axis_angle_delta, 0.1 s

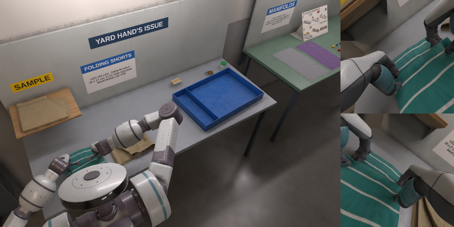R 669 -110 839, 1 1 -100, 100 7 1, 9, tips 22 45 151, 29 73 153, 6 76 153. L 679 82 839, 1 -2 -100, -99 13 -1, 16, tips 22 -42 152, 30 -77 154, 6 -79 153. Base. Camera -400 28 2328, 57 -38 -73, -53 -85 2

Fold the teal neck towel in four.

right position: 0.0 0.0 -0.5; rotation: -0.10 0.99 0.03 0.4; gripper: 1.8; thumb: 0.0 -0.7 0.1; index: 0.0 0.4 0.1; middle: 0.0 0.1 0.0
left position: 0.0 0.1 -0.5; rotation: 0.29 0.94 0.19 0.3; gripper: 2.2; thumb: 0.0 0.5 0.1; index: 0.0 -0.2 0.1; middle: 0.0 -0.1 0.0
base: 0.0 0.0 0.0
